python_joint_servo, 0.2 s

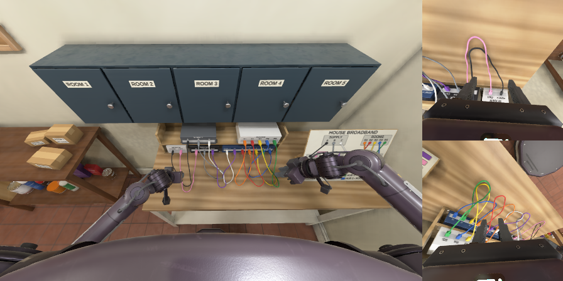R joints -22 64 11 118 -65 -14 57, 404 -310 183, 32 32 -89, -70 72 0, 25. L joints -13 36 -25 118 -15 -64 56, 426 183 104, 50 0 -87, -1 100 0, 70. Torso joints 784. Base. Head 0 52. Camera 128 -1 769, 61 0 -79, 0 -100 0
right.servo_j([-0.382, 1.116, 0.190, 2.052, -1.132, -0.243, 0.989])
right.gripper.move(0.025)
left.servo_j([-0.221, 0.630, -0.428, 2.055, -0.267, -1.112, 0.985])
left.gripper.move(0.070)
torso.move(0.784)
base.move(0.000, 0.000, 0.000)
head.move(-0.001, 0.907)

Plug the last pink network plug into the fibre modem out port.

finish()
